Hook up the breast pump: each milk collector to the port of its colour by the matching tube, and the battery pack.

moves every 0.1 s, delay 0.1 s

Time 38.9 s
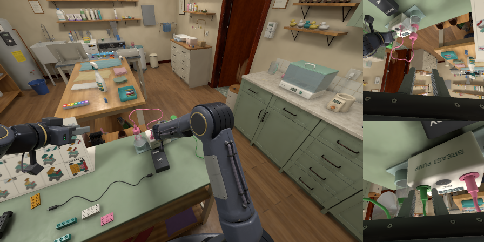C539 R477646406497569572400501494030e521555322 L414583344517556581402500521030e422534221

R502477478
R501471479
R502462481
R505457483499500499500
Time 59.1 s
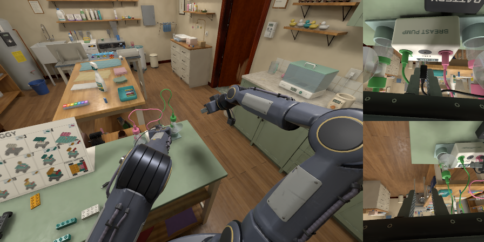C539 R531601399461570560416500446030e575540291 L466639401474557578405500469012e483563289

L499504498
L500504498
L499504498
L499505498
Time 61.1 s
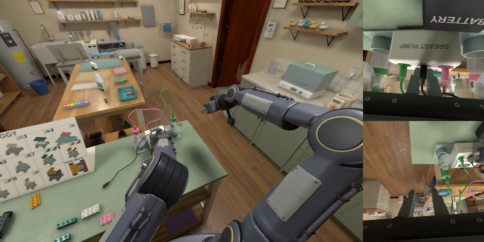C539 R531601400461570560416500446030e575541292 L466647402474555580405500469012e491571291

L499499498
L499498498
hold
hold
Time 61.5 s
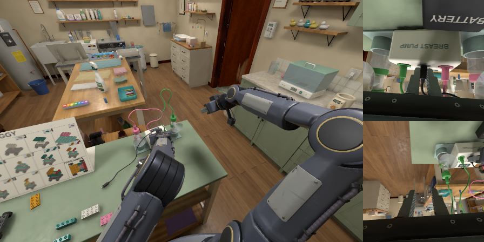C539 R531601400461570560416500446030e575540291 L466646401474556579405500469012e489569290

hold
hold
L499499499500500500518
hold
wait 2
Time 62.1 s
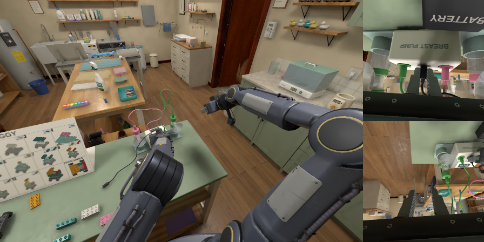C539 R531601399461570560416500446030e575540291 L466646401475556579405500469012e489569291

hold
hold
L501498497
L503493489
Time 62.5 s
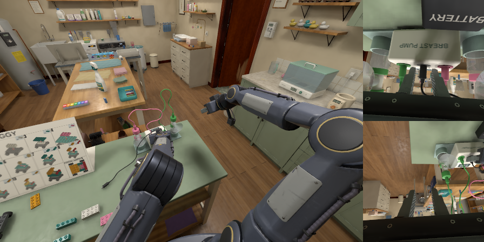C539 R531601399461570560416500446030e575540291 L466646401474556579405500469030e489569291

L505485481
L506476478e499478480
R497498497 L505468479e490471480
R488496494499500500500 L502459481e478465479
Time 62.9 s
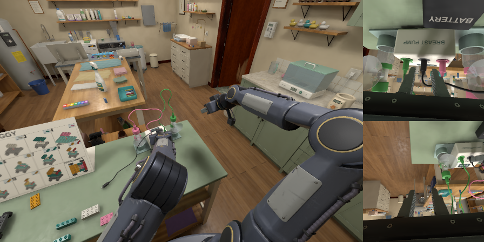C539 R531601399461570560416500446030e575540291 L468641395475556579405500469030e490563284

R476493488497501501500 L499452483e469463478
R464493481492504504500 L491450483e463464478
R455493476486506507500 L483450482e461466477
R451496475481508508500 L475455480e461471476
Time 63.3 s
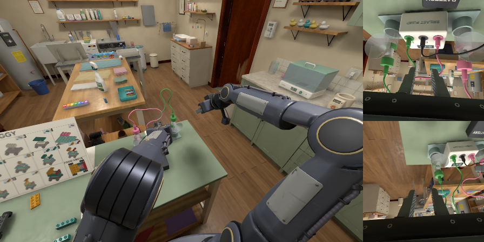C539 R522599395461572557415495448030e572539290 L468621388475556579405500469030e479548274

R450499474479509508500 L470458478e461475473
R450500474480509507500 L467463476e462478472
R450500473480509506500 L463466473e461481470
R450502473480509505500 L460471471e461484469
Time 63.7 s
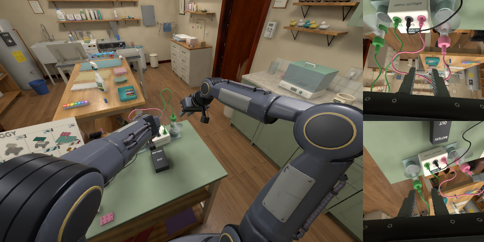C539 R502599385458582540411472464030e568539296 L456603379475556579405500469030e462536262

R451504474481509505500 L460476471e461489468
R450506474482509504500 L458478470e460492467
R450507474482509503500 L457481469e460495466
R451508474482509502500 L456484468e460498466
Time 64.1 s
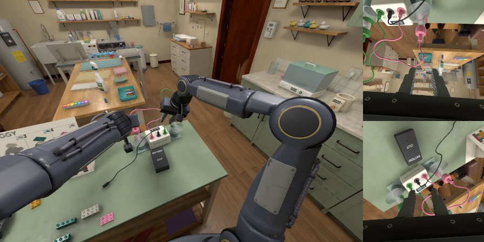C539 R480600374457588521410459486030e560541305 L439592367475556579405500470030e445531248

R452511474482510501500 L456486468
R453514474483510501500 L456488468
R454515475483509500500 L456490468
R454517475483509499500 L456491468
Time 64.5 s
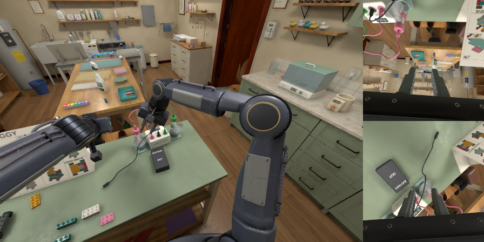C539 R460605363458590504410457510030e547545313 L421587354475556579405500470030e428532232

R456520476483509499500e465518519 L457493468
R457524477483510498500e465521519 L456494467
R460526478483510497500 L456495468
R461529478483509497500 L456496468e474522467
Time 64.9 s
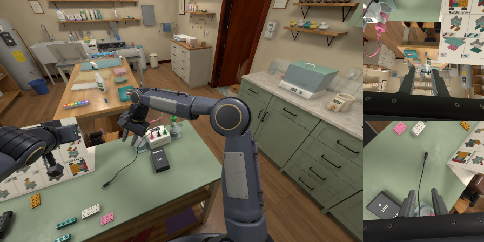C539 R441614353459590486412466533030e532552321 L402584340475556579405500470030e414538216

R464532479483509496500 L456497467e474526467
R468535481483509496500 L456498467e476528469
R473535484485508496500 L457499468e480528472
R479534487488507496500 L458499469e482528474
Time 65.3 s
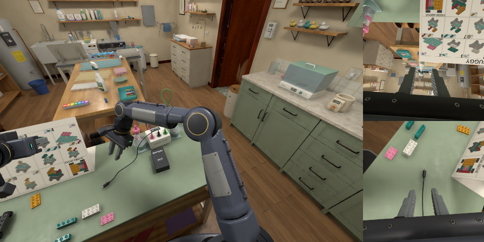C539 R425628344462587469416482552030e516563327 L383583326475556579405500470030e404549202

R483531490491505497500 L461499470e484527478
R486530492494504498500 L470499476e488521484
R489531493495503498500 L479500483e492515490
R491527494496502498500 L489499492
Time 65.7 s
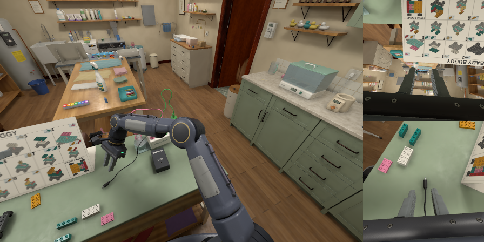C539 R417643340464584459420495560030e506575330 L366583314475556579405501470030e397561192

R493522495496502499500 L497499497
R497512497
hold
hold
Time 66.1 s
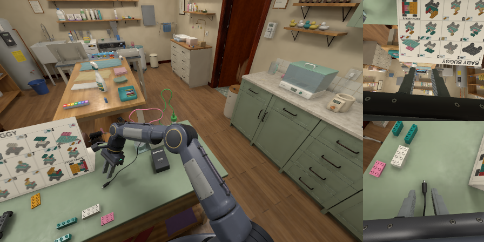C539 R413652338465582455422500562030e502582331 L363583312475556579405500469030e396563190

hold
R501499499
hold
L503498499
L504497500
L504498500
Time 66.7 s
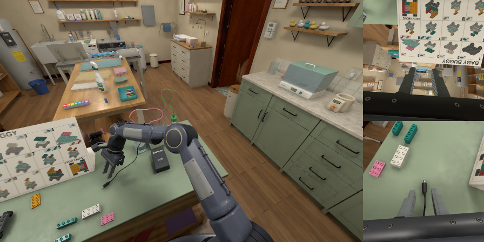C539 R413652338464582456422500563030e502581331 L363583312475556579405500469030e396562191

hold
hold
R498509495499501500500
R494519490498502501500
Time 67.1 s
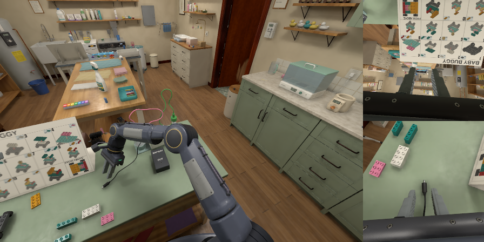C539 R413652338464582456422500563030e502581331 L364583312475556579405500469030e396562191

R493524489
R495521492499501501500
R497518495
R499515497
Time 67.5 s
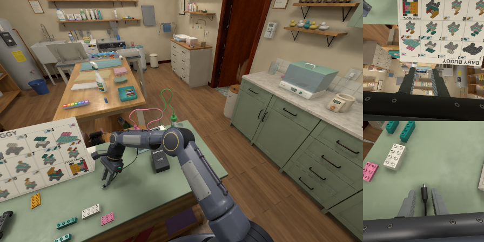C539 R410662334463581454423501564030e500586332 L364583312475556579405500469030e396562191

R500511498500500501500
R501506499
hold
hold
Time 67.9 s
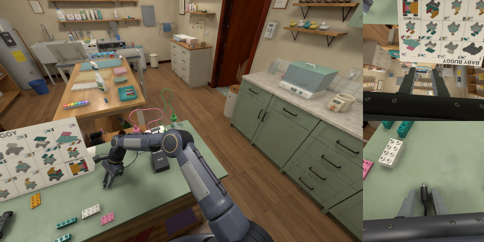C539 R410666334462580454423500564030e499589332 L364583312475556579405500469030e396562191

R501499500500500500470
hold
hold
R501499499
hold
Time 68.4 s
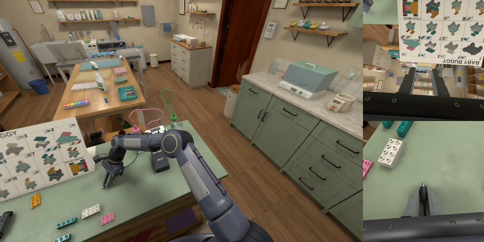C539 R410666334462580454423501564013e499589332 L364583312475556579405500469030e396562191

hold
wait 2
R507487501
R514475503
R524467506503499502500
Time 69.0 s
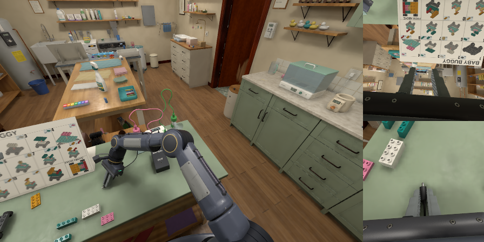C539 R410665334462580454423501564012e500588332 L364583312475556579405500469030e396562191

R532465509506496505500
R536468512515489512500
R536477512523482517500
R537482513528479519500e554475501
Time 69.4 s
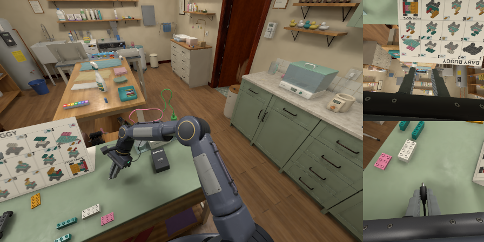C539 R422651338458582461419486558012e514573333 L364583312475556579405500469030e396562191

R537485514529479518500
R539488515531479516500
R539491515532479513500
R540493515533479511500
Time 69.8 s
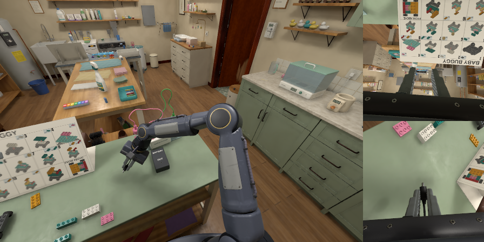C539 R438645344445581481417447516012e537563332 L363582312475556579405500469030e396562191

R540494514533480510500
R539496514535481508500
R538498514536481506500
R536500514536482503500
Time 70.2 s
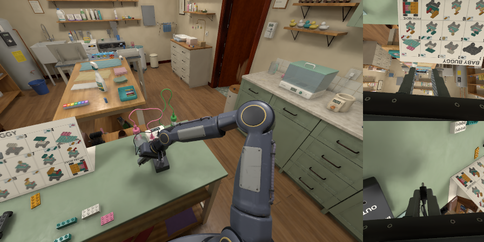C539 R454642351435576504429441463012e557558327 L363582312475556579405500469030e395562191

R534502514537483501500
R529503511536485499500
R526503510534487498500
R521503508527490498500
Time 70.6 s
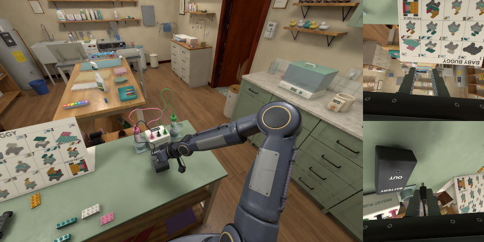C539 R468643357430566525445472421012e566555320 L363582312475556579405500469030e395562191

R517503506521493498500
R510502503511497499500
hold
R501499500500500500500
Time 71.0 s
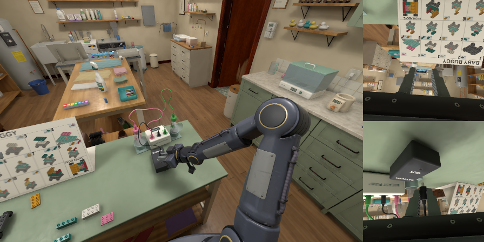C539 R475645359428558537454500411012e562550316 L363582312475556579405500469030e396562191

hold
hold
hold
R501500499
R501502499
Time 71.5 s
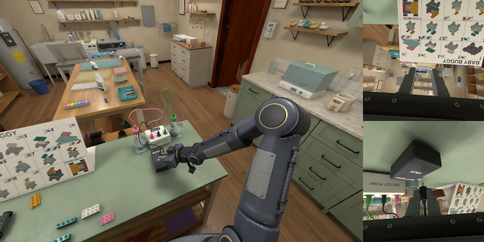C539 R475645360428558537454500411012e562550316 L363582312475556579405500469030e396562191

R501504499501500500500e494500503
R500504500501500501500e493500503
R501505500
R501505499
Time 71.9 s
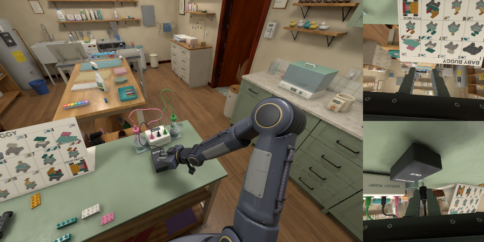C539 R475647360427558537455500411012e561550317 L363582312475556579405500469030e396562191

R501504499
R501505499
R501505500501500501500
R501504500
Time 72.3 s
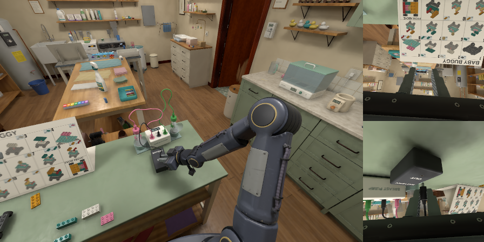C539 R475649360427557537454500411012e559551319 L363582312475556579405500469030e396562191

R501504499
R501505499
R500505499
R500505499
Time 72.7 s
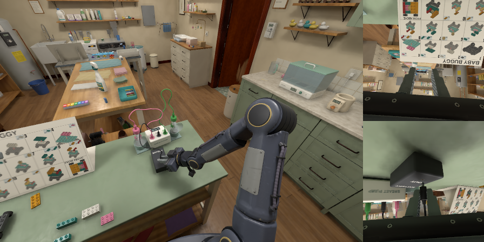C539 R475651360427557538455500411012e558552321 L363582312475556579405500469030e396562191

R501505499
R501505500
R501505500
R501506499
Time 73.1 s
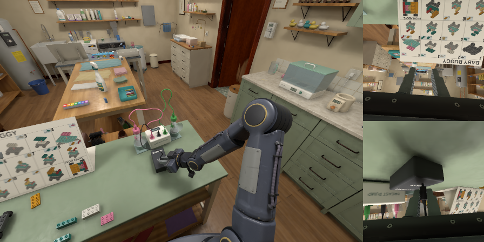C539 R475653360426556538455500411012e557554323 L363582312475556579405500469030e395562191

R502507499
R502509500
R502510500
R501510500
